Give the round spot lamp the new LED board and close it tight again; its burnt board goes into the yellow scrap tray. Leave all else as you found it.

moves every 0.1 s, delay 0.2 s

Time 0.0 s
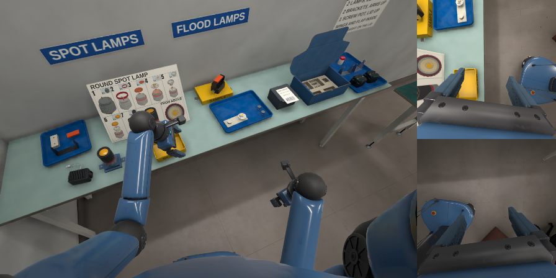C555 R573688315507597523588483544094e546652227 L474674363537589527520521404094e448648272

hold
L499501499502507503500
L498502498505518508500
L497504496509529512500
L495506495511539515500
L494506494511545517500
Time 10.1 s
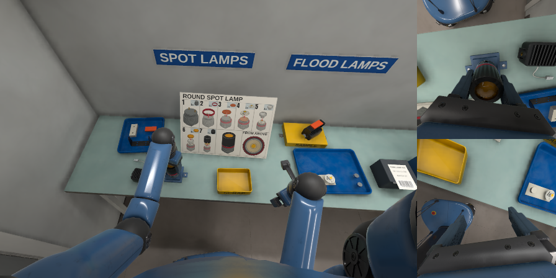C555 R573688315507597523588483544094e546652228 L462707353499600500404499527057e452647274

L501499501501445500500
L501499501501445500500
L501499501501445499500
L501499501501445499500
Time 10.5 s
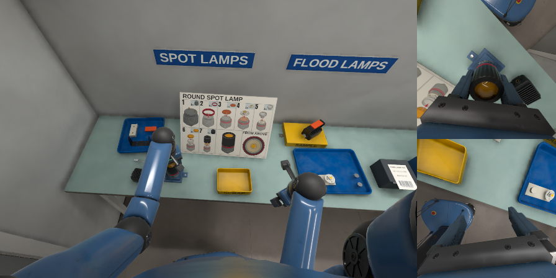C555 R573688315507597523588483544094e546652228 L462707353499600499416499446057e452647274

L501499501501445500500
L501499501501445500500
L501499501501445500500
L501499501501445500500
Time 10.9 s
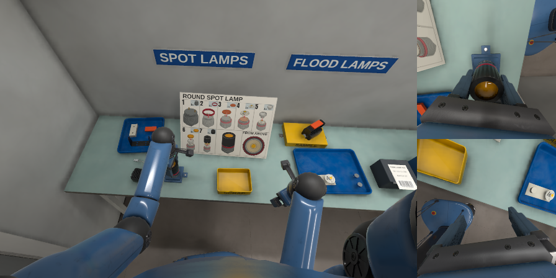C555 R573688315507597523588483544094e546652228 L462707353499600499483499401057e452647274

L501499501501446499500
L501499501501445499500
L501499501501449500511
L501500501501467500500
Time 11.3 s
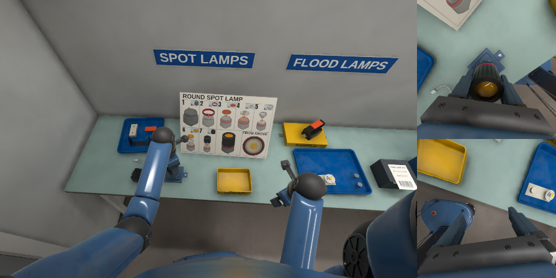C555 R573688315507597523588483544094e546652228 L462707353500600499562499421057e451647274

L501500500500486500500
hold
hold
L500500500501500499500
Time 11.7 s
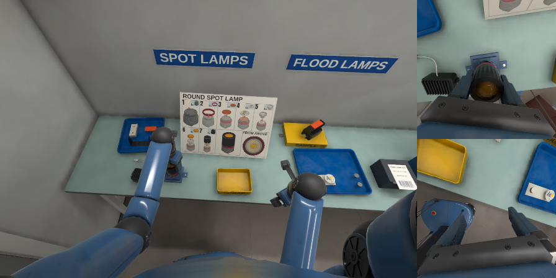C555 R573688315507597523588483544094e546652228 L462707353500600499593500462058e452647274

hold
L499499500500500500500
hold
L500500500
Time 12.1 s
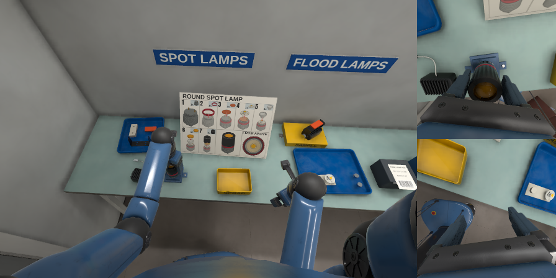C555 R572688315507597523588484544094e546652227 L462707353501600500593499463068e451647274

hold
hold
L500500499500525500500
L500499499500550500500
L500499500500558500500
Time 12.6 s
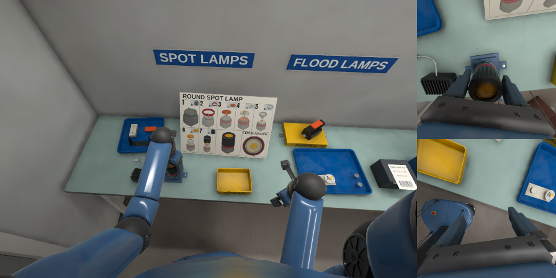C555 R572688315507597523588484544094e546652227 L462707353500600500593500463068e451647274

L500500500500559500500
L500500500500560500500
L500500500500559500500
L500500500500559500500
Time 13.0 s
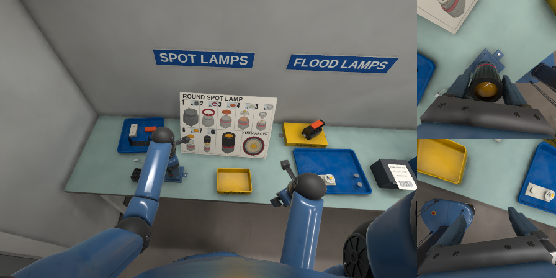C555 R573688315507597523588483544094e546652228 L462707353500600500536500407068e451647274

L499500500500559500500
L499499499500559500500
L500499499500559500500
L500500500500559500500
